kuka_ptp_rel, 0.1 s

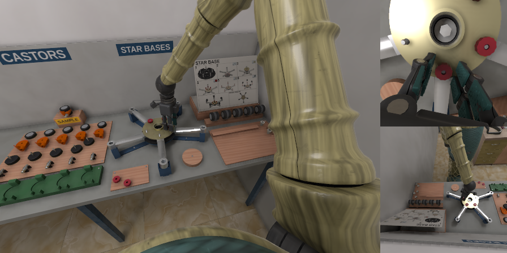R joints 139 12 14 106 -31 -39 160, 729 -187 95, 1 0 -100, 75 -66 1, 40. Torso joints 576. Base. Head -24 42. Camera 127 -34 624, 68 -30 -66, -40 -91 0

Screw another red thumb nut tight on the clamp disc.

PTP_REL {A1 0.08, A2 0.42, A3 0.34, A4 -0.18, A5 -0.11, A6 -0.61, A7 -5.95}
